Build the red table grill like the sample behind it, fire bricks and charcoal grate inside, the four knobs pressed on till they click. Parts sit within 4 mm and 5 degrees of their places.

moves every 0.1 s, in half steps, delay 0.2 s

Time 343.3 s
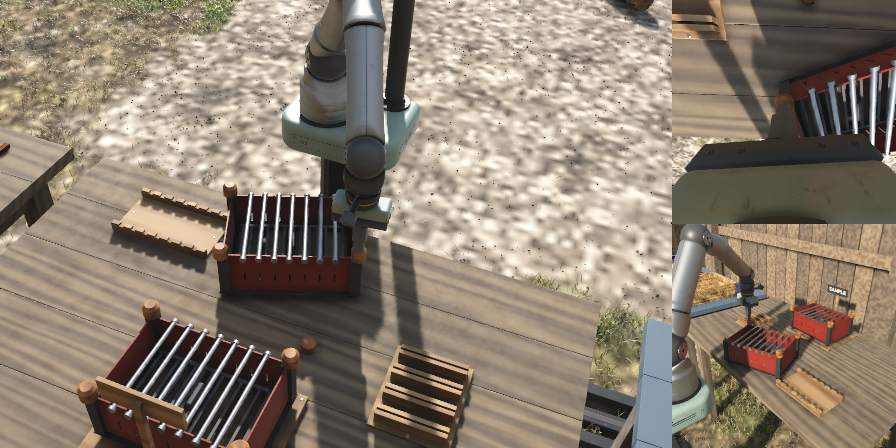C543 R521763504500600499403500526000e517657581

R500490500500500500540
R499498498500500500540
R499500498500500500532
hold
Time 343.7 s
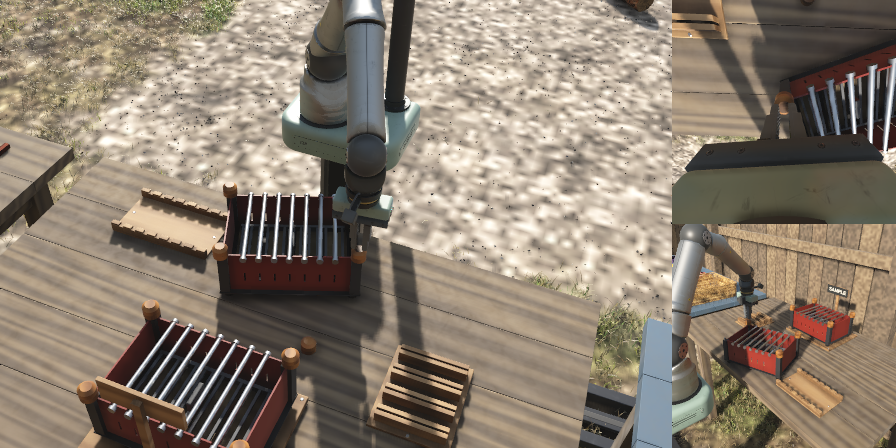C543 R521762504500600500403500526027e517656582

R500502500
R500512500
R501522502
R500528500
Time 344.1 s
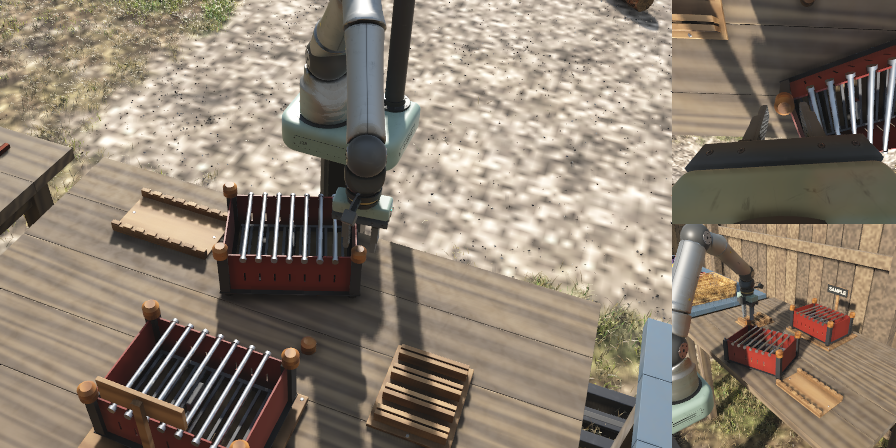C543 R521762504500600500403500526044e517656582

R500526500
R500516500
hold
hold
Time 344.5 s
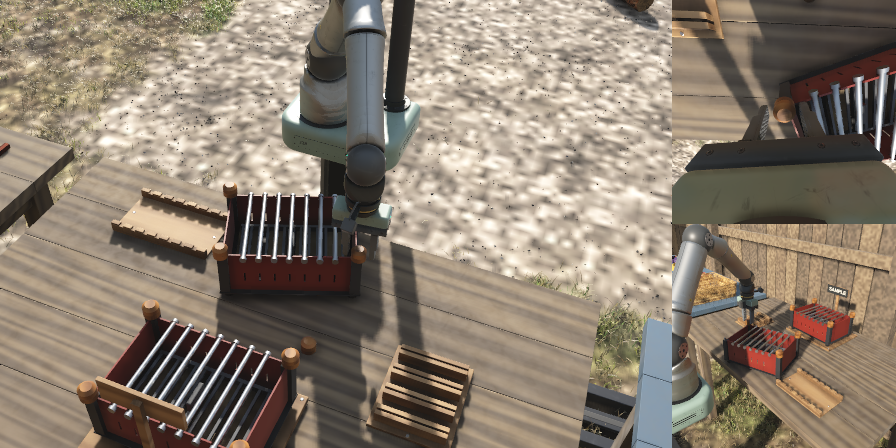C543 R521768504500600500403500526044e517658579

R500500500500500500460
R500500500500500500460
R500500500500500500464
hold
hold
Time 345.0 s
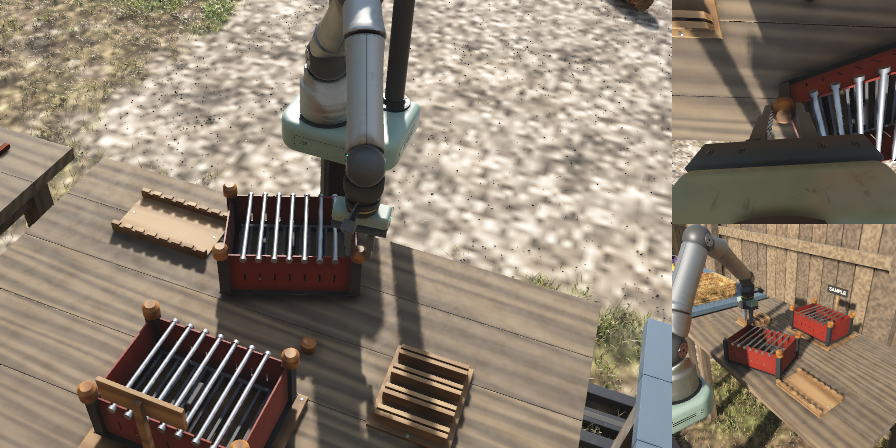C543 R521768504500600500403500526031e517658579

hold
hold
R500498500
R500496500
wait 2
R500496500500500500513
hold
R500498500
hold
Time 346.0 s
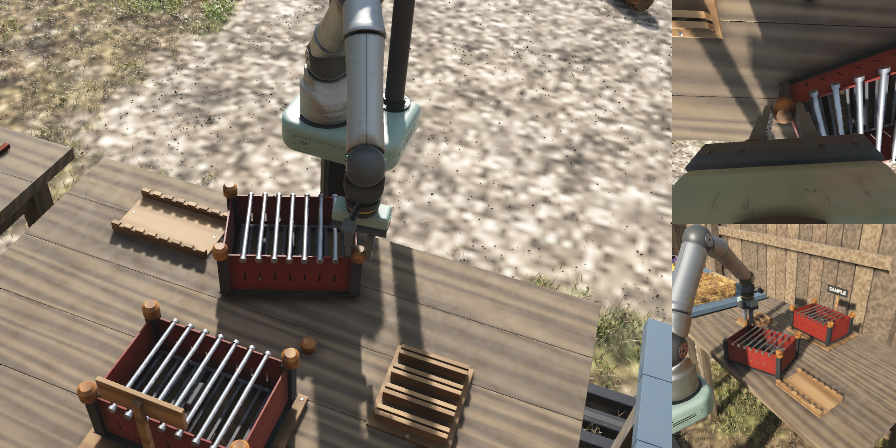C543 R521768504500600500403500526043e517658579

hold
hold
R500480500
R500460500
R497456497
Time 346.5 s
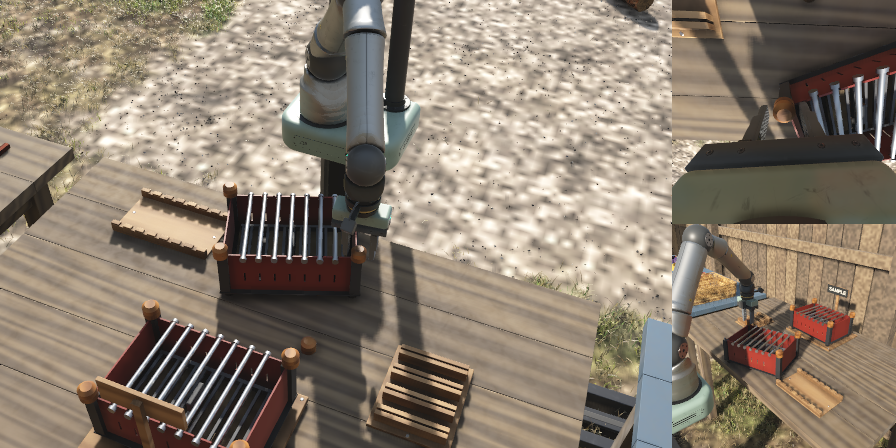C543 R521767504500600500403500526044e517658579

R492466488
R480490471
R467516452500500500506
R457540439
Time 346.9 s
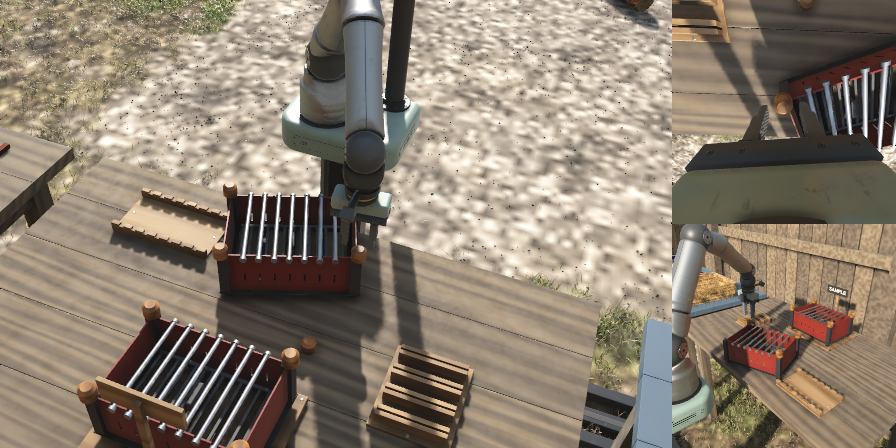C543 R519758502500600500403500525044e516656582

R452552432e490560438
R451558430
R452562432
R450564432
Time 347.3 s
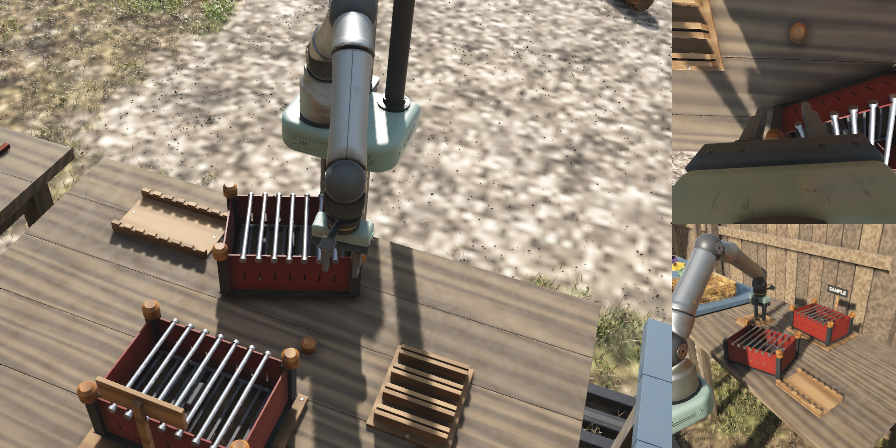C543 R510767489500600500403500526050e514666571

R453562435
R461558445
R469552456
R479540469
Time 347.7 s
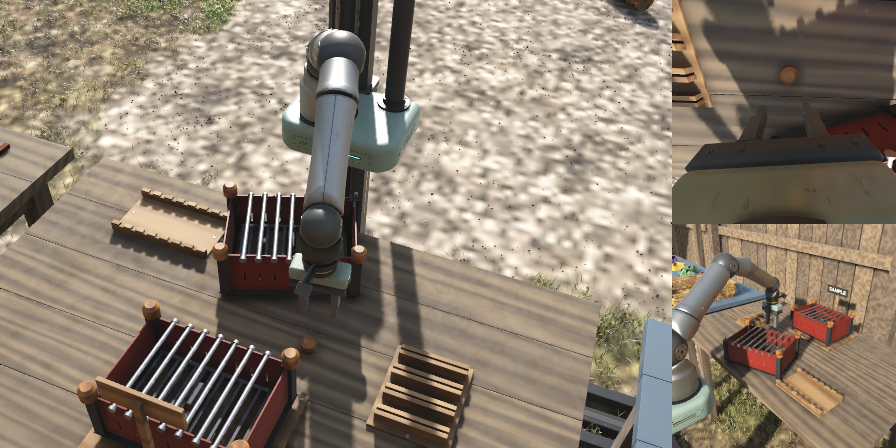C543 R500781474500600501403500526050e509683557

R490528482
R497514492
hold
hold
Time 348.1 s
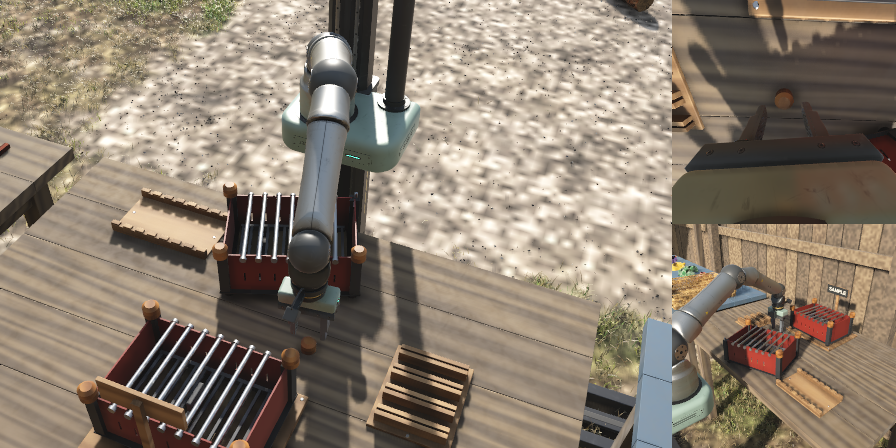C543 R496789469500600500403500526050e505695552

hold
hold
R500514500
R499530503
R499538503
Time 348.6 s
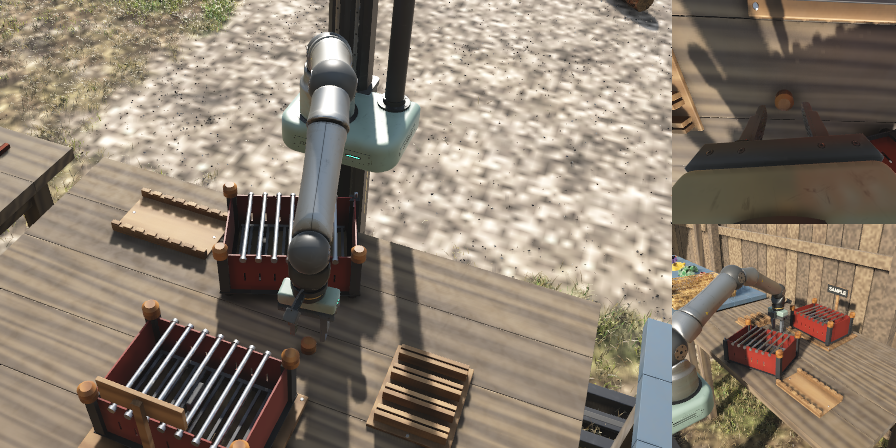C543 R496789468500600500403500526050e505695551

R500538500
R499530498
R500520500
R500510500
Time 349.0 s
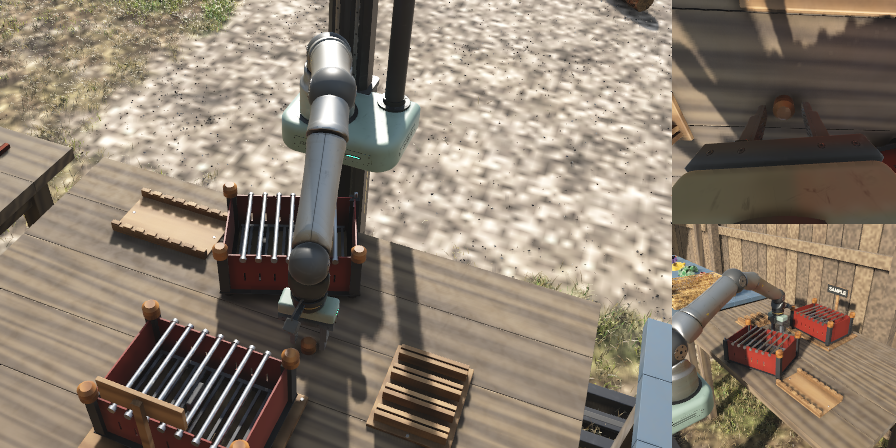C543 R496797469500600500403500526050e505699550

R500504500
hold
R500500500500500500460
R500500500500500500460
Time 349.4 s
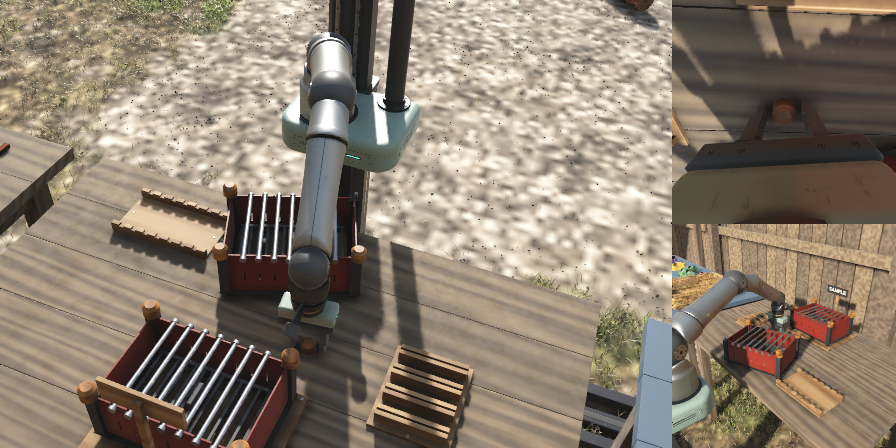C543 R496799469500600500403500526050e505701549

R500500500500500500461
hold
R500500500
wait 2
R500476500
R501450502
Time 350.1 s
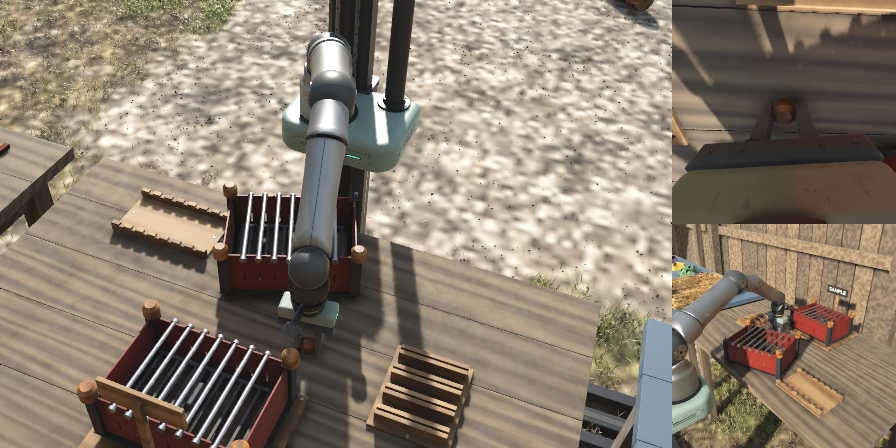C543 R496799469500600500403500526031e505701549

R504424513
R509410527
R513406546
R518416561
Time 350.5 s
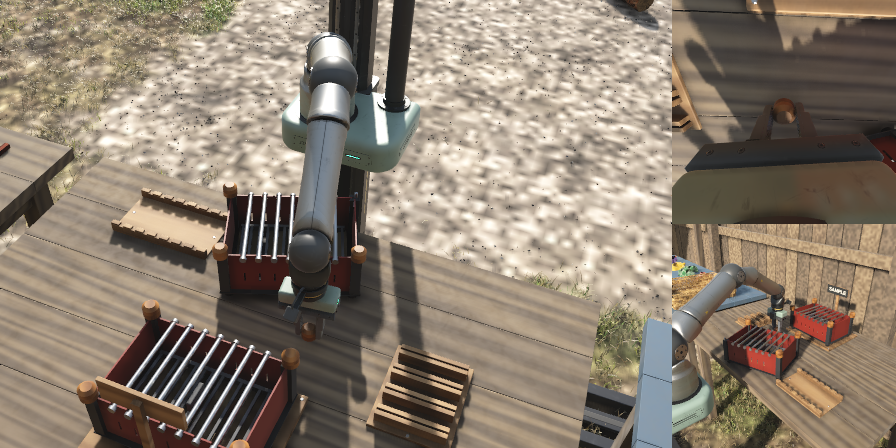C543 R496787470500600500403500526031e505694552

R523430577
R525442589
R529452596
R531462599
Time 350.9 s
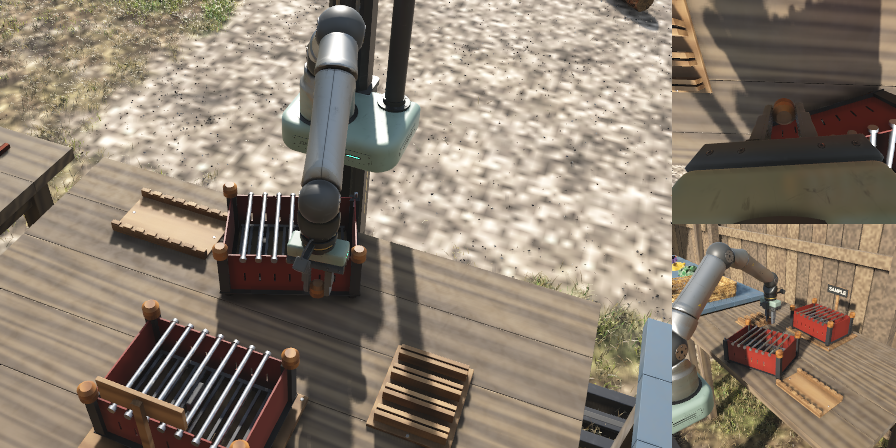C543 R500770485500600499403500526031e508673564

R529472602
R529478602
R530482604
R533486605
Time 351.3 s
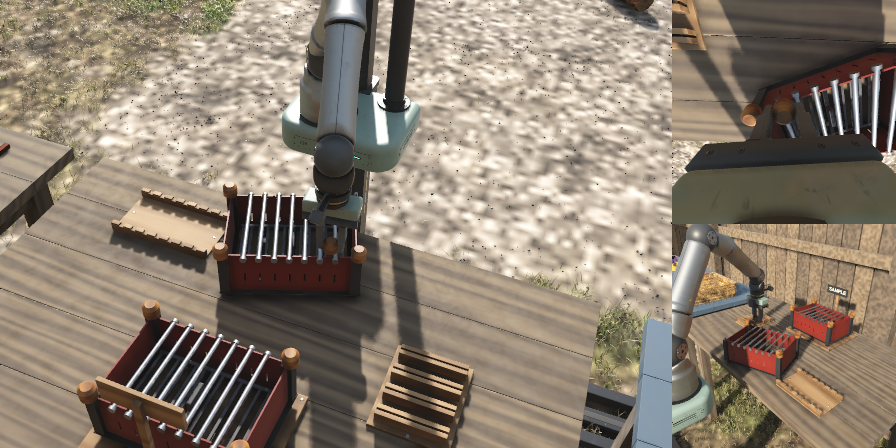C543 R507762507500600499403500525031e511656581

R531492606
R530496604
R531496601
R530498597
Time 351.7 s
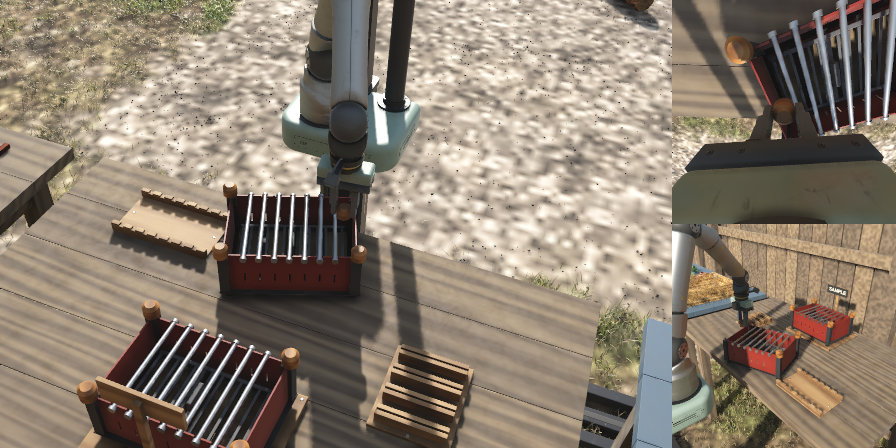C543 R514760530500600500403500526031e512645599

R524502580
R518504561
R510510537
R504516518
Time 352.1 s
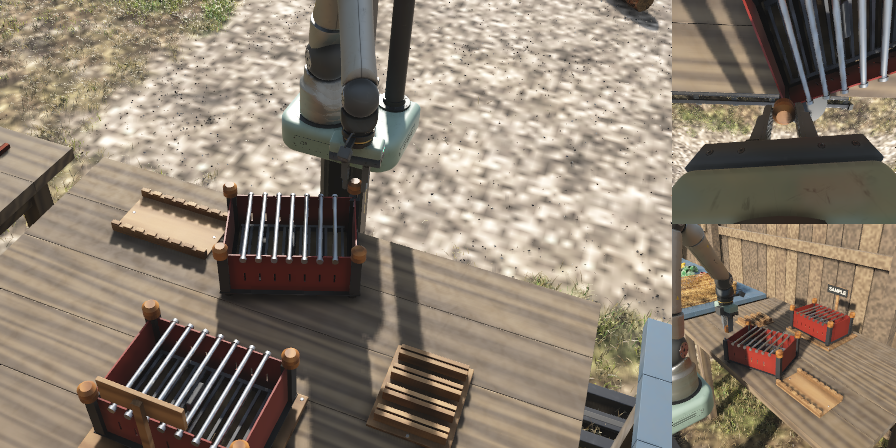C543 R519759549500600500403500526031e511639614

R502518506
R501516502
R500510500
hold
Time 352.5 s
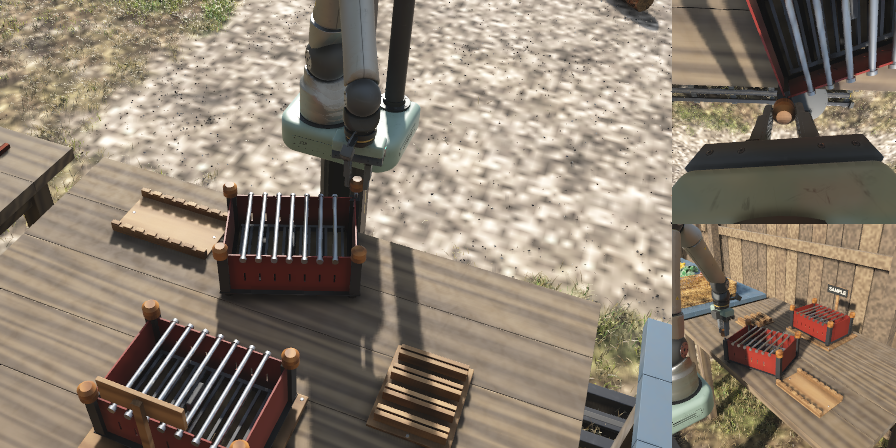C543 R521763553500600500403500526031e511639616

hold
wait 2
R499508498
R499516498
R502518499
